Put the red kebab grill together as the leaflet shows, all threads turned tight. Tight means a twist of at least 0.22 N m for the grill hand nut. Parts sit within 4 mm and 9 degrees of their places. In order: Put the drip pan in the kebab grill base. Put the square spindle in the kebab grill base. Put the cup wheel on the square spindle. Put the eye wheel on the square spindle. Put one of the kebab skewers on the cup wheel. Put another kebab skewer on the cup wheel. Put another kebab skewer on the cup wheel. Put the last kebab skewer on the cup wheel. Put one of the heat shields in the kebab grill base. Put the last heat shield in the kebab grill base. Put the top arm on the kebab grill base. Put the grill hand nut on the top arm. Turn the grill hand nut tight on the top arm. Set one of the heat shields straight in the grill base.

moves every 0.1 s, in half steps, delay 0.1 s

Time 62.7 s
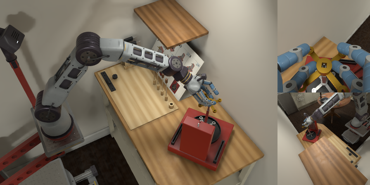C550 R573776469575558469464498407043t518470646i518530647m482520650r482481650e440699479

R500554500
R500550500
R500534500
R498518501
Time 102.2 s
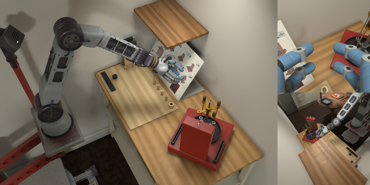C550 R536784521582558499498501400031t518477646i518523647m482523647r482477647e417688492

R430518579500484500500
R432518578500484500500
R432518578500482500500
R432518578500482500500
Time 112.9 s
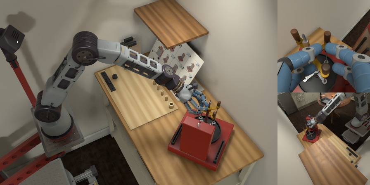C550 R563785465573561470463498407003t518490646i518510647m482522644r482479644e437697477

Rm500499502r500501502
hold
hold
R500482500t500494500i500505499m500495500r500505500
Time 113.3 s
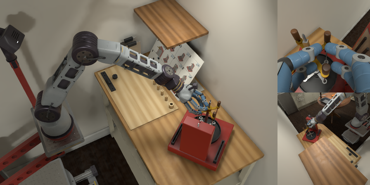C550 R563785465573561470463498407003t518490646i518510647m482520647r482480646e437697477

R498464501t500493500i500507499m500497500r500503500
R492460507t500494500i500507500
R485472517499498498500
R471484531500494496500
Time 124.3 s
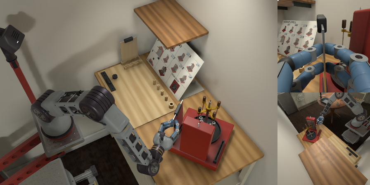C550 R528800452550499587587499450000t518494645i518506646m482507645r482495645e449723426

hold
R498498494500504500500
R494500491499506503500i500459465r500538471
R492500490499506503500
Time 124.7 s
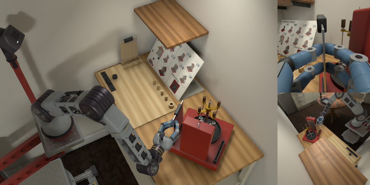C550 R528800451552500585585499448000t518494645i518506646m482507645r482495645e448722426

R495504493501504502500
R499506496
R500510500
R499510498
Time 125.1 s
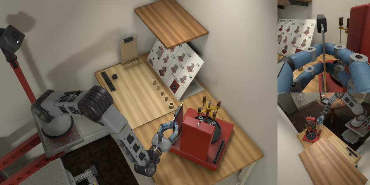C550 R527801450554500584584500446000t518494645i518506646m482507645r482495645e448722425

R498506494
R494502491
R494498490
R494500490
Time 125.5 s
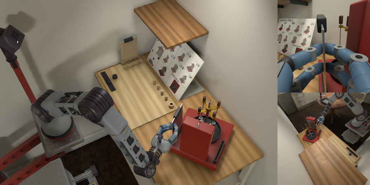C550 R527802449554500584584500446000t518494645i518506646m482507645r482495645e448723425

R498500494498500501500
R501500502494500502500
R503498507493500505500
R506498509491500506500
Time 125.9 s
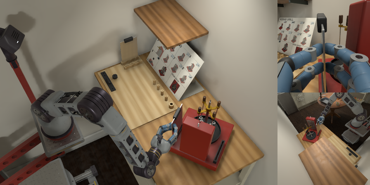C550 R527802449554503584584500446000t518494645i518506646m482507646r482495645e448722425

R506500509491500506500
R504500509491500504500
R504504509491500504500
R503506507493500505500
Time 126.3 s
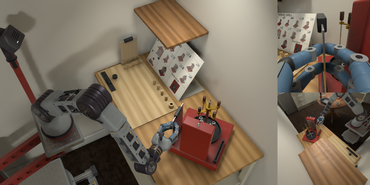C550 R528802451553509584584499446000t518494645i518506646m482507646r482495645e447719427

R501508504
R500510500
R500512500498500501500
R499512498
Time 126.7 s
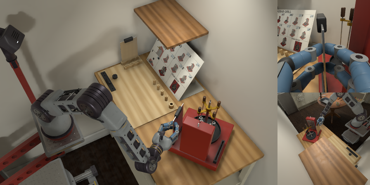C550 R528805452553511584584499446000t518494645i518506646m482507646r482495645e448720427

R497510499
R499512498
R500510500
hold
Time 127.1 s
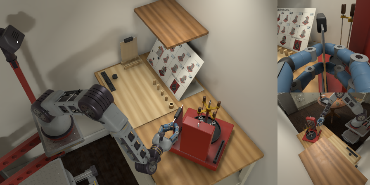C550 R528807452553511584584499447000t518494645i518506646m482507646r482495645e448721427

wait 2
R500500500t501526483i500461468m500463473r500535474
R501500502t501521488i500467477m500470482r500528482
R501500502t500515492i500475484m500478488r500520489
Rt500510496i500481490m499485494r499513494
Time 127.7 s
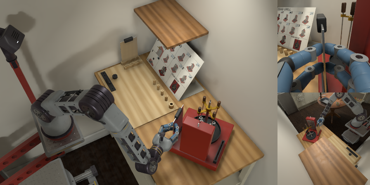C550 R528807452553511584584499446000t518493646i518506646m482507646r482494646e449722427

Rt500508497i500485492m500489496r500509496
Rt500506498i500488494m499492497r499507497
Rt500505498i500491496m499494498r499505498
Rt500505498i500493496m499495498r499504498
Rt500503499i500495498m500496499r500503499
Rt500501499i500498499m500499499r500501499
Rt500499500i500499500m500500499r500500499
Ri500500499r500499500
Rt500499500i500501500m500501500
Rr500499500
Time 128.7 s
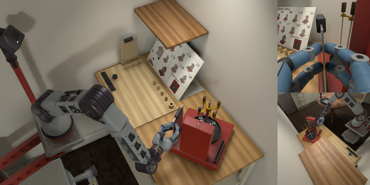C550 R528807452553511584584499446001t518490647i518508647m482509646r482491646e449721427

Rt500497500i500503500m500503500r500497500
Rt500496500i500505500m500504500r500495500
Ri500505500m500504500
hold
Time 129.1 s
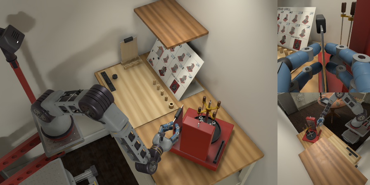C550 R528807452553511584584499446008t518487647i518511646m482512646r482488646e449721427

R499500498
R493498488
R485494472
R476490456
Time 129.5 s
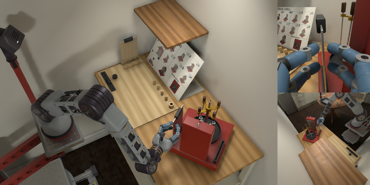C550 R527807450553511584584499446011t518486647i518514647m482514647r482486646e448721425

R471490449
R475492454
R482494466
R492496484
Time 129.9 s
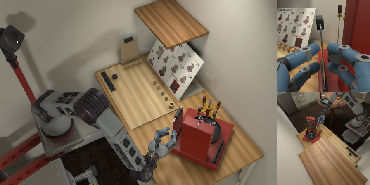C550 R522805441553511584584500446011t518486647i518514647m482514647r482486646e444721421

R496498495
hold
hold
R490502519t500499500i500502500m500502500r500498500
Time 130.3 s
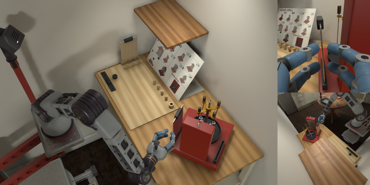C550 R521805439553511584584499446011t518486647i518514647m482514647r482486646e443720420

R480502542500502500500t500497500i500503500m500503500r500497500
R470502572i500503500
R464504589501502502500
R462506601501502502500
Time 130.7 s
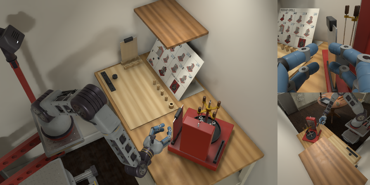C550 R517805450554511583584499445017t518483647i518516647m482516647r482484646e443717424

R461508603
R464508606503502501500
R467508607503504501500
R469510607
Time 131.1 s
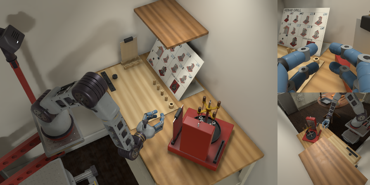C550 R508807474557511582582501443018t518483647i518517647m482517647r482483647e444711437

R469510607500502500500
R473512607
R474512609501502502500
R476512608
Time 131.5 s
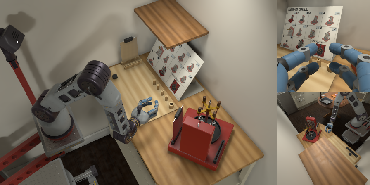C550 R502809497558511581581502442018t518483647i518517647m482517647r482483647e448709451

R476510608503502501500
R478512608502502499500
R476514608500504500500
R476512608
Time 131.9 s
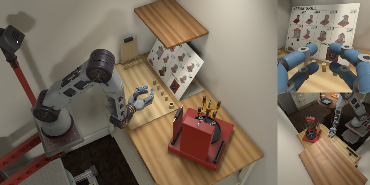C550 R497812520559510580580502440018t518483647i518517647m482517647r482483647e452710470

R478512608503502501500
R480510607503502501500
R478512608503504501500
R475510606
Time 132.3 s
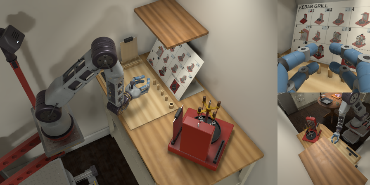C550 R492814542561510579579504439018t518483647i518517647m482517647r482483647e452713492

R473510605
R460504600500504500500
R445502595
R432500589503504501500
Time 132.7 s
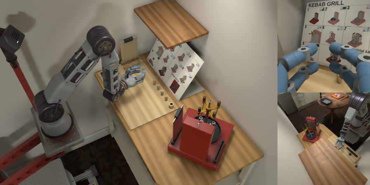C550 R484815563562510577578504437018t518483647i518517647m482517647r482483647e444714514

R425498583503504501500
R419496579
R417494573500504500500
R416496572
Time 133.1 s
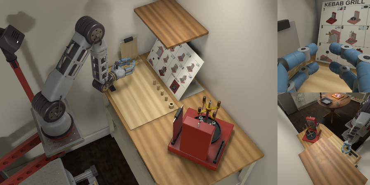C550 R470815578564509576576505436018t518483647i518517647m482517647r482483647e433714528

R414494570503504501500
R413494569
R413494569501502502500
R426496563501502502500
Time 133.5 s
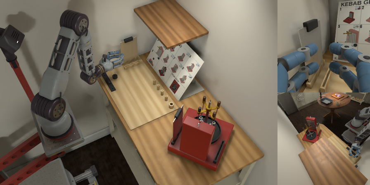C550 R449813594566509575575507434018t518483647i518517647m482517647r482483647e407713545

R442496555
R468502545500502500500
R490504534
R508508527
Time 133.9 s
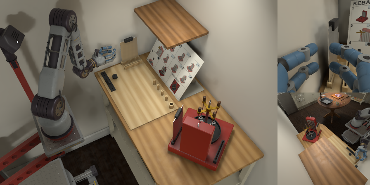C550 R441814604567509574573507433018t518483647i518517647m482517647r482483647e397713549

R517506521
R515504511
R506502504500500500500
hold
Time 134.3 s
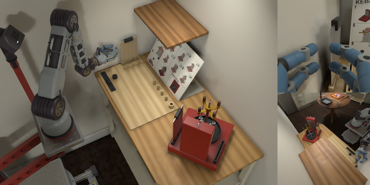C550 R444814607567509574574507433018t518483647i518517647m482517647r482483647e399714549

hold
R517504506
R532510515503500501500
R542514520
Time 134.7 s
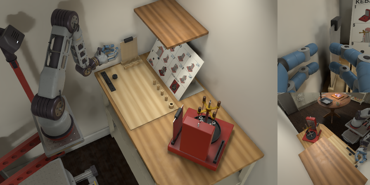C550 R446815608567509574573507432018t518483647i518517647m482517647r482483647e400715549

R540512521
R540512519
R530510516
R519504510
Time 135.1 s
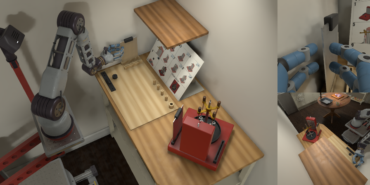C550 R455818612567508574573508433018t518483647i518517647m482517647r482483647e407719550

hold
hold
hold
Rt500504500i500496500m500497500r500503500
Rt500506500i500495500m500495500r500505500
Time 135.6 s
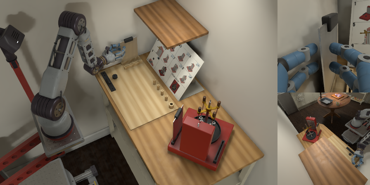C550 R456818613567508574573508433016t518484647i518516647m482516647r482484647e407719550

Rt500506500i500495500m500495500
Rt500506500i500495500m500495500r500505500
Rt500506500i500495500m500495500r500505500
Rt500506500i500495500m500495500r500505500
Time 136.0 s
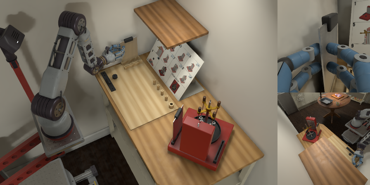C550 R456818613567508574573508433003t518492647i518510647m482511647r482490647e407719550

Rt500501500i500494500m500498500r500505500
Rt500502499i500498499r500503500
Rt500514492i500482490m500481490r500517491
Rt500527484i500467478m500466478r500532478
Rt500533477i500457467m500457467r500541467
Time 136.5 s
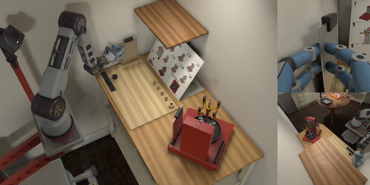C550 R456818613567508574573508433000t518493647i518508646m482508646r482493646e407719550

Ri500459468m500459469r500540468
Rt500532478i500459469
hold
hold
hold
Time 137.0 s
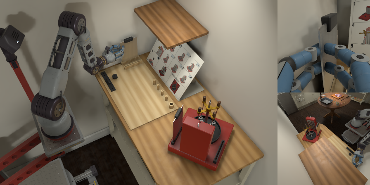C550 R456818613567508573573508432000t518494646i518507646m482507645r482494646e407719550

R498478501
R499454498
R501434497
R504436494
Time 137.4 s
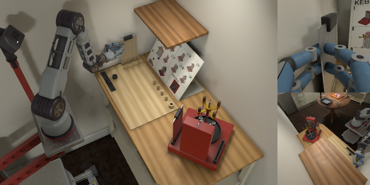C550 R456810612567508573573508432000t518495646i518507646m482507645r482494645e405713545

R511442483500496500500
R521454466500492500500
R538466442499488498500t500530479i500458467r500538470
R552474419501482497500
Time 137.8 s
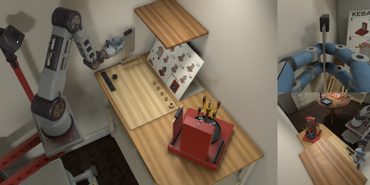C550 R459801608564509576576508435000t518495646i518507646m482507645r482495645e406705537

R560478406501480497500
R557478400499478498500
R548478397499478498500
R542480393501478497500
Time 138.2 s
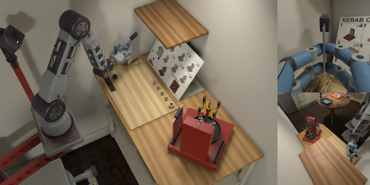C550 R470796588553509584584506446000t518495646i518507646m482507645r482495645e419700521

R535482392501476497500
R532482389499476498500
R527480388499476498500
R523482388501478497500
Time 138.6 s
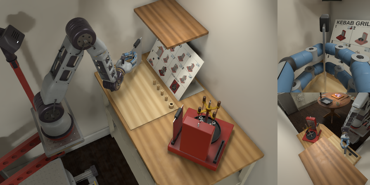C550 R478792563537508593593505463000t518495646i518507646m482507645r482495645e430696494

R520482387501478497500
R518482388501478497500
R517482390499478498500
R516484399499478498500
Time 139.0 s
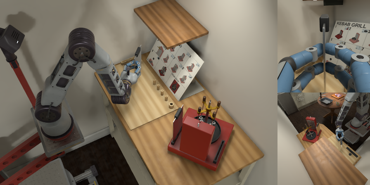C550 R481789539522508597597504478000t518495646i518507646m482507645r482495645e433695476

R512486420502482499500
R509492445502488499500
R504496473i500458466r500538471
hold
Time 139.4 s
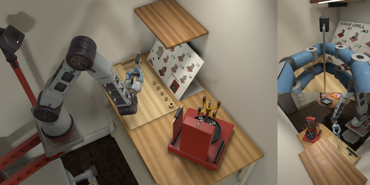C550 R482787527513508599599503486000t518496646i518507646m482507645r482495645e434695468

hold
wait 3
R503498501
hold
hold
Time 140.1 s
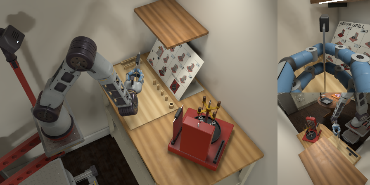C550 R483787527513508599599503487000t518495646i518507646m482507645r482495645e434695467

hold
B502500495
B507500482
B514500464
B521501448
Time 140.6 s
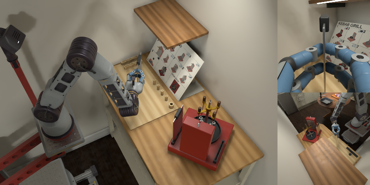C550 R487786522517508598599503483000t518495646i518507646m482507645r482495645e438695462

B524502438
Rt500529480i500457465r500537472 B524502437
B521502443
B516503457
